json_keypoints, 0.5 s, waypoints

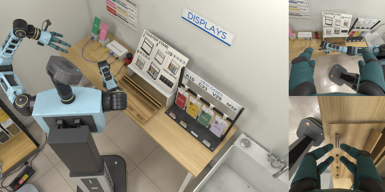R 503 -143 83, -18 -16 -97, 67 -75 0, 15, tips 19 -16 131, 19 16 131, -19 16 131, -19 -15 131. L 384 55 666, 22 -71 -67, -85 -48 23, 112, tips 19 66 131, 19 -66 131, -19 -66 131, -19 66 131. Base. Camera -613 -326 1587, 56 -4 -83, -6 -100 1
{"right": {"points": [525.0, -123.8, 198.9, 491.6, -130.2, 82.5, 515.0, -156.4, 82.6], "thumb": [18.8, -15.6, 130.7], "index": [18.6, 15.7, 131.0], "middle": [-18.6, 15.6, 131.1], "ring": [-18.6, -15.3, 130.6]}, "left": {"points": [357.5, 139.8, 746.5, 327.7, 23.4, 681.0, 439.4, 86.2, 650.8], "thumb": [18.6, 66.1, 131.0], "index": [18.6, -66.1, 131.0], "middle": [-18.6, -66.1, 131.0], "ring": [-18.6, 66.1, 131.0]}, "base": [0.0, 0.0, 0.000]}

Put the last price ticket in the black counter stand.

{"right": {"points": [525.4, -124.8, 166.3, 491.9, -131.0, 49.9, 515.6, -157.6, 49.9], "thumb": [18.8, -16.5, 130.7], "index": [18.6, 15.8, 130.9], "middle": [-18.6, 16.3, 131.1], "ring": [-18.6, -15.4, 130.6]}, "left": {"points": [357.5, 139.6, 746.6, 327.7, 23.3, 680.9, 439.5, 86.2, 650.9]}, "base": [-0.1, 0.0, 0.000]}
